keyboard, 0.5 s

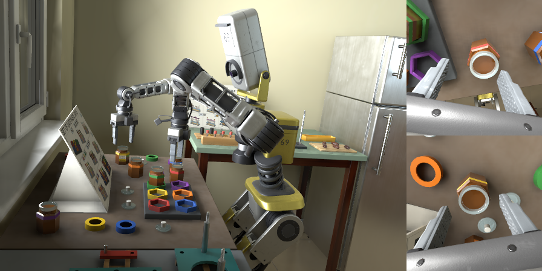R -310 439 1614, 0 100 0, 73 0 68, 70. L -63 431 1425, 0 100 -1, 28 0 96, 70. Base. Camera 544, 2 23 97, 99 -10 0

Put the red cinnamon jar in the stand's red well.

L> d6 f6 w12 e1
